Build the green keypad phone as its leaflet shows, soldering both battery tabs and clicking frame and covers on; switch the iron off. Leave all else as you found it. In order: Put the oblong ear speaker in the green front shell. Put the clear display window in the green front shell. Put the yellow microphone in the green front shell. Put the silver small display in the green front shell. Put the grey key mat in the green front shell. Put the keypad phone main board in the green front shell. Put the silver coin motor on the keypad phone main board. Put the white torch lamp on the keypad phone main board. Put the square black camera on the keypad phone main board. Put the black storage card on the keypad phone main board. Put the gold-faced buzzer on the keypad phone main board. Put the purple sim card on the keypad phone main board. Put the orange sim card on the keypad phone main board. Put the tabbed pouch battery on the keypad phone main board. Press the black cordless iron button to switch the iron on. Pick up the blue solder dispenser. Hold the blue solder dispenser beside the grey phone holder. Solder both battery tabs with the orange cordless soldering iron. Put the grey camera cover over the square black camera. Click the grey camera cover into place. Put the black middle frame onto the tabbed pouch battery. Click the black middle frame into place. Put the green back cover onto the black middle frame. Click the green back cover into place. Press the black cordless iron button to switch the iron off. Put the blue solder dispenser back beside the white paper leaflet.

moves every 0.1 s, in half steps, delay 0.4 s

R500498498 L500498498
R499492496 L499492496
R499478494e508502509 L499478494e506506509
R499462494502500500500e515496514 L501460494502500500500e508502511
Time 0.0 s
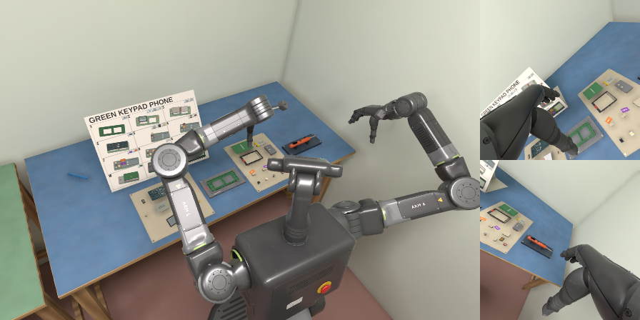C547 R639686476500600500455500589096t515488623i521606624m504606625r487607622l472604602e683668391 L525689464500600500545500411096t515512623i521394624m504394625r487393622l472396602e472659397

R501446494e517484517 L501446494e514494510
R501438496e512472520 L501438494502500502500e517482505
R499440496500500500500e507468519 L499442496e519478503
R498446498e507470515 L498448498e516476501
R496452499e506470513 L496454501e516474499
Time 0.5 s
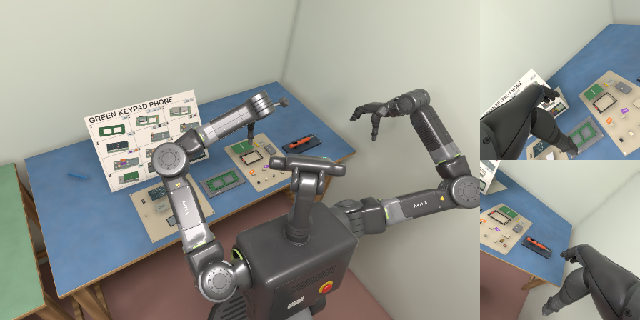C547 R639683476500600500455500589096t515488623i521606624m504606625r487607622l472604602e684667392 L525686464500600500545500411096t515512623i521394624m504394625r487393622l472396602e473659397

R498454500e506468511 L498456500e514474500
R498456500e506466509 L498456498e514474500
R498452500e504466510 L500454498e514474500
R496456499e504470511 L498458498e514476502
R496454501e502470514 L498458500e517478503
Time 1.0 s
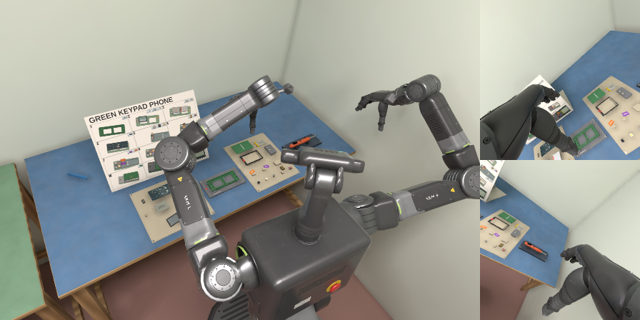C547 R639669475500600501455499589096t515488623i521606624m504606625r487607622l472604602e686660396 L525671463500600501545501411096t515512623i521394624m504394625r487393622l472396602e476654398

R496456501e502470514 L496460501498500498500e517482505
R496466503e503468508 L496468501e517490505
R496482501 L496484501e514504508
Le514512508
R498498498498500500500
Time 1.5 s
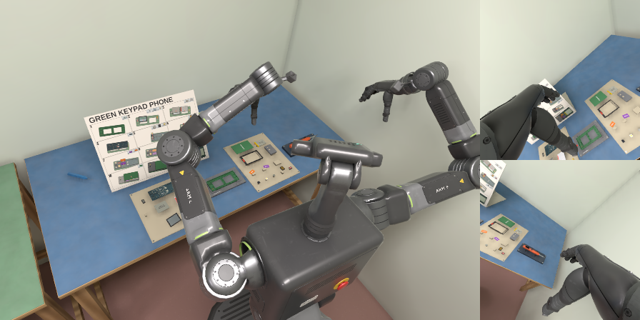C547 R639658476500600501455499589096t515488623i521606624m504606625r487607622l472604602e687652399 L525661464500600501545501411096t515512623i521394624m504394625r487393622l472396602e479648397

hold
L500496498
hold
E504502
E523510
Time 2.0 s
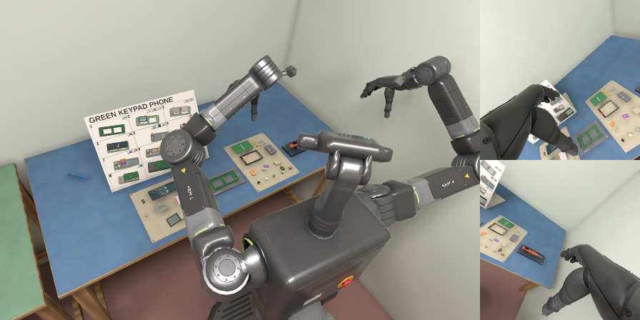C547 R639656476500600500455500589096t515488623i521606624m504606625r487607622l472604602e687648400 L525658464500600500545500411096t515512623i521394624m504394625r487393622l472396602e481648399

E555524
E588538
E609548
L498498498 E613549
E596542
E564528
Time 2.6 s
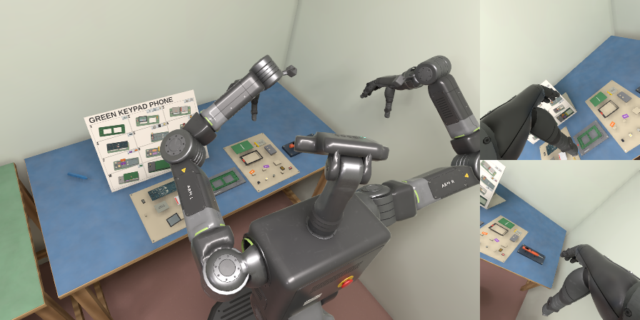C547 R639655476499600500455500589096t515488623i521606624m504606625r487607622l472604602e687648400 L525658464500600500545500411096t515512623i521394624m504394625r487393622l472396602e481648399

hold
hold
hold
hold
hold
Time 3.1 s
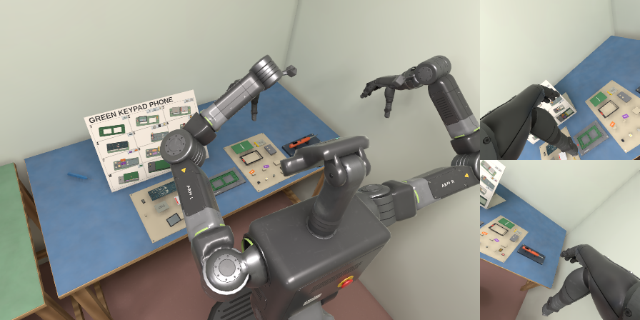C547 R639655476499600500455500589096t515488623i521606624m504606625r487607622l472604602e687648400 L525658464500600500545500411096t515512623i521394624m504394625r487393622l472396602e481648399

hold
R478496500
R455496504501500498500
R436498508
R426498509
R424496508
R430494505
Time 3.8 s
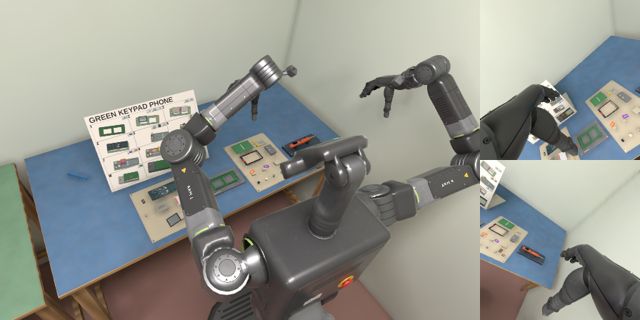C547 R637655476499600500455500590096t515488623i521606624m504606625r487607622l472604602e687648401 L525658464500600500545500411096t515512623i521394624m504394625r487393622l472396602e481648399

R452496502
hold
hold
hold
hold
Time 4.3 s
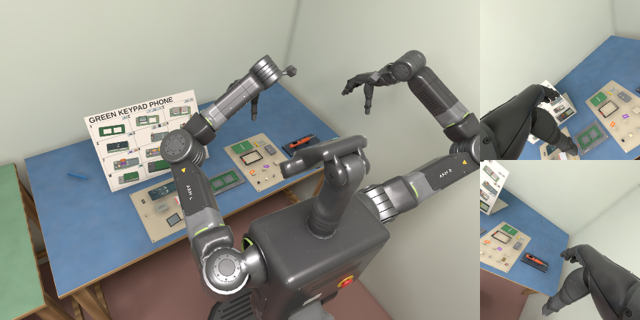C547 R621655478501600500455501589096t515488623i521606624m504606625r487607622l472604602e682638405 L525658464500600500545500411096t515512623i521394624m504394625r487393622l472396602e481648399

hold
hold
R496494495
R496494495
hold
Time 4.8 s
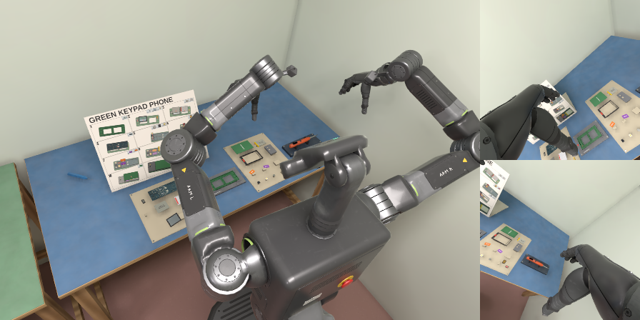C547 R620655479500600500455500589096t515488623i521606624m504606625r487607622l472604602e681636406 L525658464500600500545500411096t515512623i521394624m504394625r487393622l472396602e481648399

hold
hold
B503497504
B511487514
B521476526
B528469534
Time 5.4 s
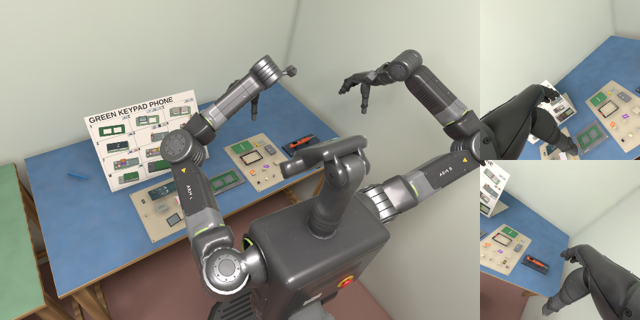C547 R619655478500600500455500590096t515488623i521606624m504606625r487607622l472604602e681635406 L525658464500600500545500411096t515512623i521394624m504394625r487393622l472396602e481648399

B527470532
B520478523
B509490510
hold
hold
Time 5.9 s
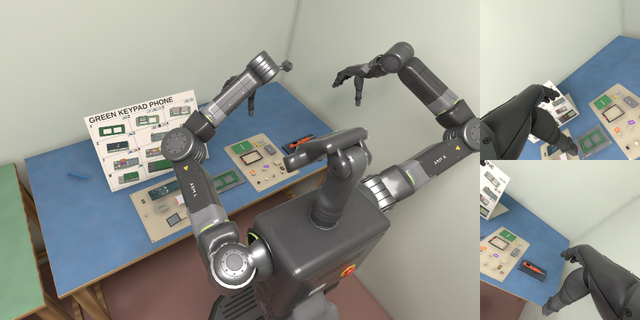C547 R615654491500600501450500586096t515488623i521606624m504606625r487607622l472604602e681636423 L521658470500600501551500414096t515512623i521394624m504394625r487393622l472396602e482648404

hold
hold
hold
hold
hold
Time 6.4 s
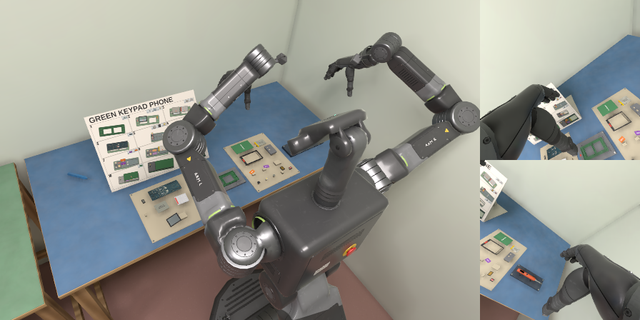C547 R611654499500600501446500584096t515488623i521606624m504606625r487607622l472604602e681635434 L518658475500600501554500416096t515512623i521394624m504394625r487393622l472396602e481648407

hold
hold
hold
hold
Li499500500m500510500r500504501
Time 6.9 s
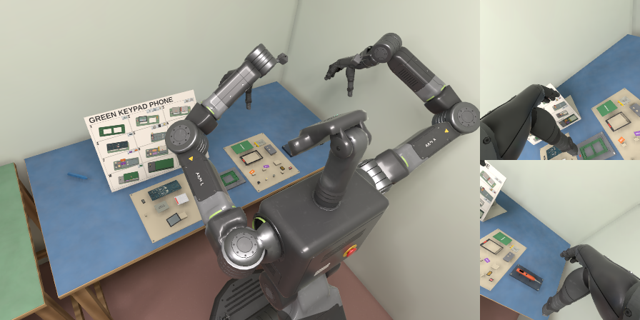C547 R612655501500600500446500584096t515488623i521606624m504606625r487607622l472604602e681636435 L519658477500600500554500416096t515512623i521394624m504394625r487393622l472396602e482648407

Li497500500m500534493r500524499l501512505
Li495500500m501554471r501558481l504543504
Li495500500m502547457r502558455l507562480
Lm502525463r502535452l505548456
Lr501509470l502520458
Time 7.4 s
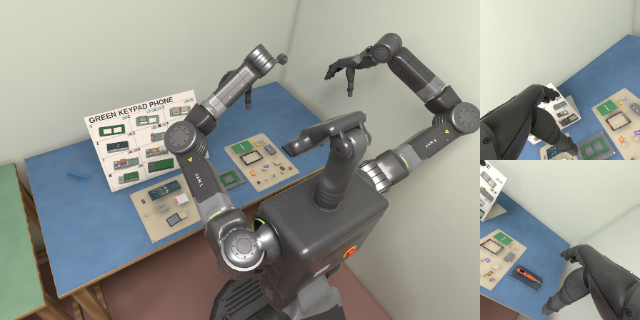C547 R611655501500600500446500584096t515488623i521606624m504606625r487607622l472604602e681636435 L519658477500600500554500416096t515512623i521394624m504396625r487394622l472396602e482648407

Lm500502493r501501490l501502479
Lm500500495
Lr500500498l501500498
Lr500500498
Ri499500500m500496500 Lr500500498
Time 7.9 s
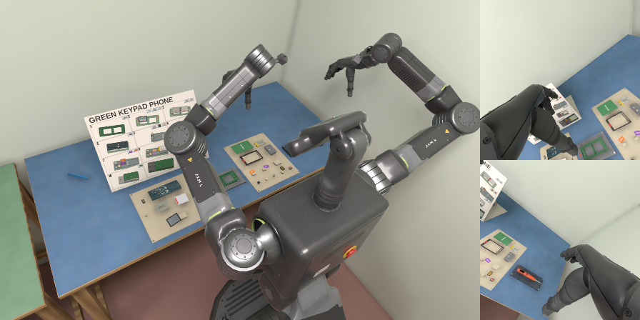C547 R611655501500600500446500584096t515488623i521606624m504606625r487607622l472604602e681635435 L519658477500600500554500416072t515512623i515395624m506456581r489460575l478462574e482648407

Ri497500500m500476497r500484501l500495502 Lr500500498l500499499
Ri496500500m501450480r500456492l502471507 Lr500500498
Ri495500500m502446456r502439465l506443491 Ll500499499
Rm502468457r503454448l507443463 Lr500500499
Rm501489475l504469455
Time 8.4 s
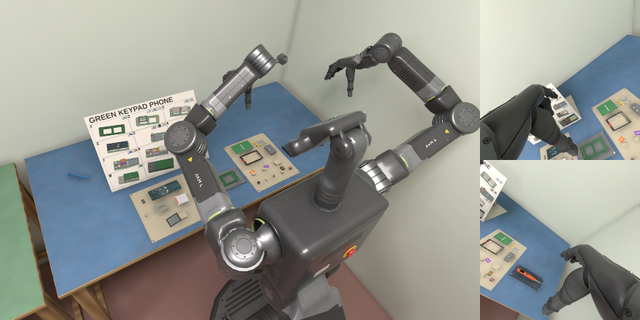C547 R611655501500600500446500584096t515488623i520606624m504603625r487606622l472604602e681636435 L519658477500600500554500416072t515512623i515395624m506456575r490460569l479462561e482648407

Rr501497482l500494469
Rm500499495l500500490
Rm500500496r500501496l501501496
hold
Ri500498501 Li500502501
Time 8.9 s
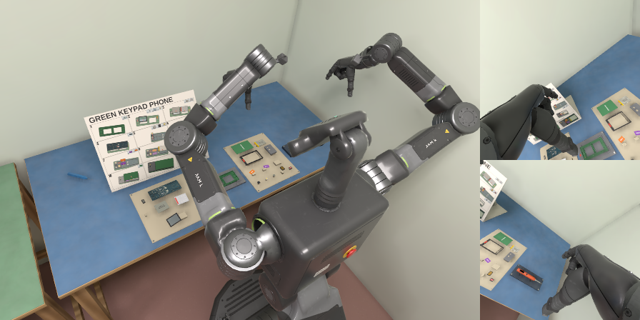C547 R611655501500600500446500584072t515488623i515605624m506544578r490539571l478538567e681636435 L519658477500600500554500416072t515512623i515395624m506456575r490460567l479461560e482648407

R492510497t500506502i500488502l500500499 L490508489t500494502i500512502e485496490
R483528496500498500500t500511501i500483499 L475522476500502500500t500489501i500517499e459494476
R470554495500496500500t500511501i500487497 L454540461t500489501i500513497e429496454
R460576496500494500500t500510499i500490489 L438558448500504500500t500490499i500510489e412498438
R453590496500494500500t500509495i501489484 L428568439500506500500t500491495i501511484e404500424
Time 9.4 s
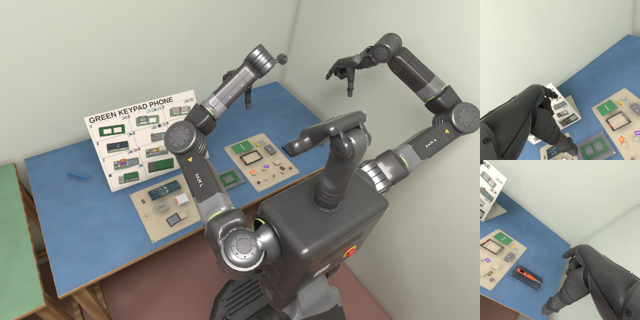C547 R611655501500600500446500584071t515488623i515604624m506544574r490540567l479539560e681635435 L519658477500600500554500416071t515512623i515396624m506456575r490460567l479461560e482648407

R450596496500494500500t500511489i501490487 L425574435498506499500t500489489i501510487e410516418
R450600496500494500500t500512484i501490494 L426576433498506499500t500488484i501510494
R450600496502494501500t500510487i501490499 L428576434498506499500t500490487i501510499
R450602496502494501500t501511493i501495500 L426576433t501489493i501505500
R448600495502492501500t501510498i500496500 L424576434500504500500t501490498i500504500
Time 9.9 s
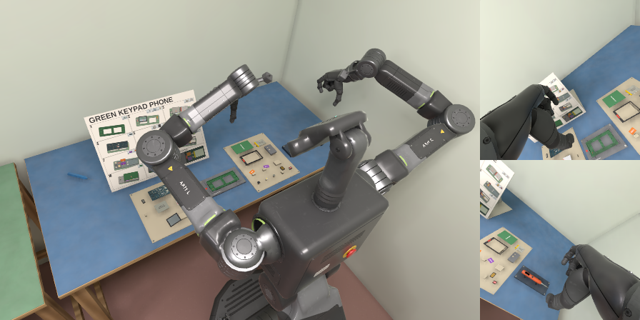C547 R603671500500600500443500582040t516506622i516578611m506544574r490540567l479539560e681640438 L507671466499600501551501414040t516494622i516422611m506456575r490460567l479461560e466648396

R450598496t501504499 L425574435500506500500t501496499
R450598496502494501500i500498500 L425574435500506500500i500502500
R450598496500494500500t500500499 L426574433498506499500t500500499
R450598496502492501500t500503500 L425576435t500497500
R452594497502494501500t500501500i500499499 L427574436500506500500t500499500i500501499r500499499
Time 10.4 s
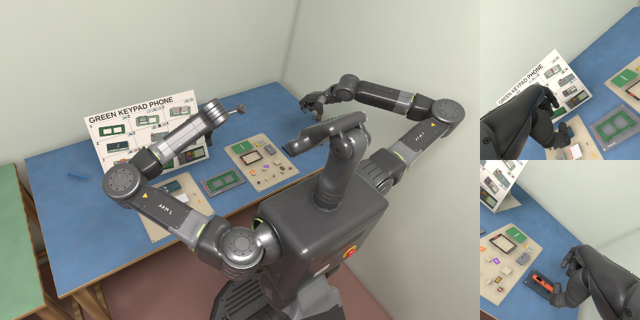C547 R592696500500600500439500579017t517524607i517568608m506544574r490540567l479539560e677641444 L489689451500600500548500412017t517476607i517432608m506456575r490460567l479461560e449659376

R454590497502494501500t500503499i501495498m500500499r500500498l500500499 L425576435500506500500t500497499i501505498m500500499r500499498l500500499
R459576497t500502500i500499500m500500501r500500499l500499500 L426574433501506498500t500498500i500501500m500500499r500500499
R468562498501496503500t500502500i500498500m501500500l501500500 L426574433501504498500t500497499i500502499
R479540499i500502501m500500501r500500501l500500501 L430572435500504500500t501499501i500498501m500500501r500500501
R491518499502498501500 L434568440500504500500
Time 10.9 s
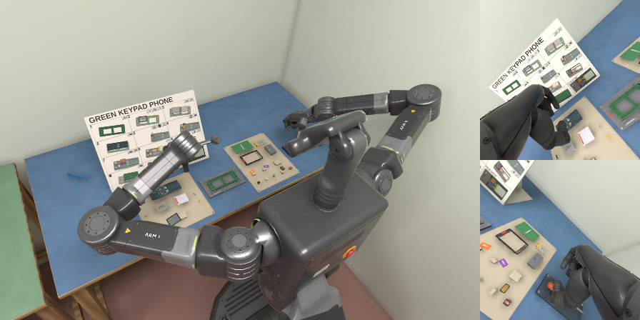C547 R580720499501600500435501576015t517525606i517567608m506544574r490540566l479539560e664636455 L471707436500600500543500410015t517475606i517433608m506456574r490460566l479461560e440670351

R497502501 L441560448500504500500t500501501
L452548457500504500500
L468532472
L485514486
hold
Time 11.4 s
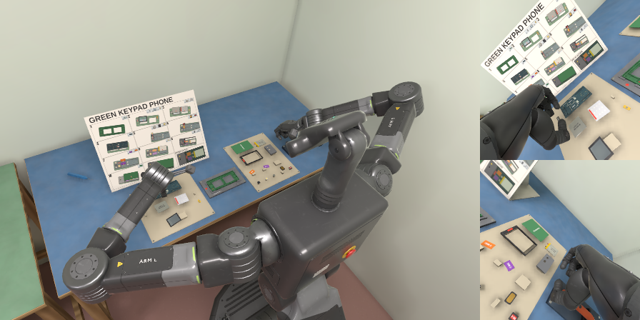C547 R574731499500600500433500574012t517528606i518566608m506544574r490540566l478539560e655641463 L454725421501600500540500408012t518472607i518434608m506456574r490460566l478461559e440674325

hold
hold
hold
hold
R503498502 L502496501
R505498503
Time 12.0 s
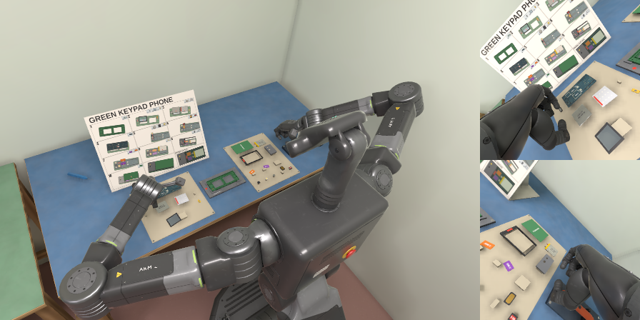C547 R574731499500600501433500574012t517528606i518567608m506544574r490540566l478539560e655641463 L449731416500600500538500408013t517473607i518434608m506456575r490460566l478461559e441674317

hold
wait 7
R483500496500486500500 L487508506500496500500t500499499i500501499
R463502495500470500500 L471520515500490500500t500496499i500503499m500500498r500500499
R442508491500452500500 L456538524501482498500t500498499i500501499m500500499
R433514490498444499500 L448548528503478499500t500497499i500503499m500500498r500500498l500500499
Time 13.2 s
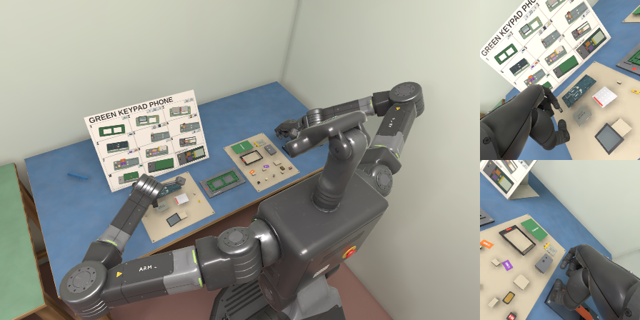C547 R575731500500600501433500574012t517528606i518567608m506544574r490540566l478539560e655640463 L449730417500600500538500408013t517473607i518434608m506456575r490460566l478461559e441674317

R442514491498452499500 L457542522503482499500t500501501i500499501m500500501r500500501l500500501
R458508494500466500500 L471526515502488501500r500500501
R473504494501478503500 L483514508500492500500e497500515
R477504495501480503500e425476499 L488512504500494500500
R479504496501480503500e453494503 L488510507500494500500
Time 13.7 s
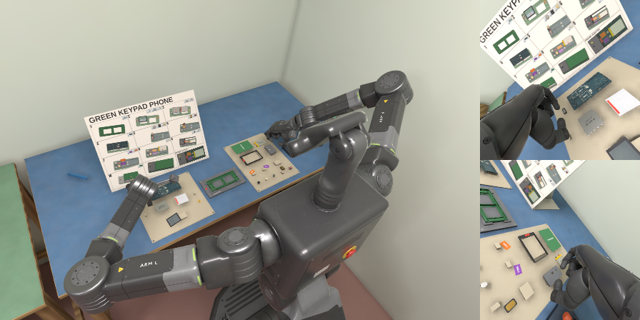C547 R566733498501600500416501553012t517528606i518567608m506544574r490540566l478539560e643634467 L442737421501600500547500412009t517470606i518436607m506456573r490460565l478461559e441677321

R476506496500478500500e474508507 L487512508502494501500
R472506496500476500500e490522512 L487514508502494501500
R466508494500472500500e490530515 L490514505500494500500
R461508494500468500500e489534517 L490514505500494500500
R459510493500466500500e486538517 L490514505500494500500
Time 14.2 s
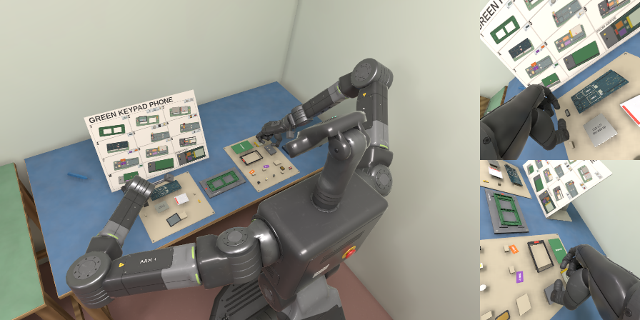C547 R557735497500600500405500531012t517528606i518567608m506544574r490540566l478539560e621624468 L436742424502600501554500416011t517471607i518435608m506456574r490460566l478461560e440679325

R451512492500458500500e484548521 L493510503500494500500
R435516486500444500500e478570526
R443514489502450501500e480566523
R468508494502470501500e491544513
Re497516505 L501498498
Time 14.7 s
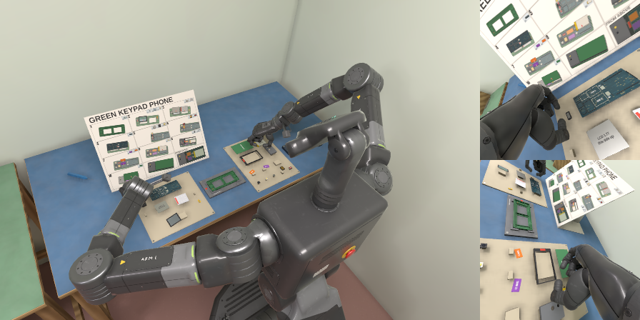C547 R547737496500600500400500506012t517528606i518567608m506544574r490540566l478539560e618631471 L433746426502600501558500419011t517471607i518435608m506456574r490460566l478461560e440681327

hold
R504498498
L503498499
hold
hold
